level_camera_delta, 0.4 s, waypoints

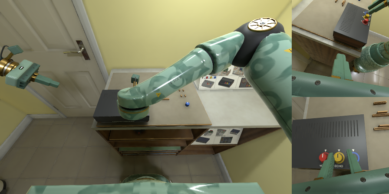R -55 373 270, -12 82 56, 98 0 22, 32. L -408 309 335, 70 71 13, 19 0 -98, 0. Base. Head -1 50. Camera 1359, 0 76 65, 100 0 0

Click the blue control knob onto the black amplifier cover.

R646482530507452503500 L501500500500500500500 E499500
